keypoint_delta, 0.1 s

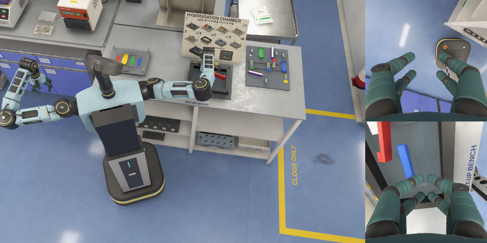R 183 1550 1183, 0 100 0, -27 0 -96, 5, tips 19 -12 131, 19 10 131, -19 10 131, -19 -10 131. L -774 1498 1034, 0 100 0, 96 0 29, 38, tips 19 27 131, 19 -27 131, -19 -27 131, -19 27 131. Base. Camera 1660, 2 88 48, 100 -3 0

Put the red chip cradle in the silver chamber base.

R556509530508501511492501488t500494500i500507500m500508500r500492500 L501500500495500499503499502i500499500m500499500r500500500 B500500500
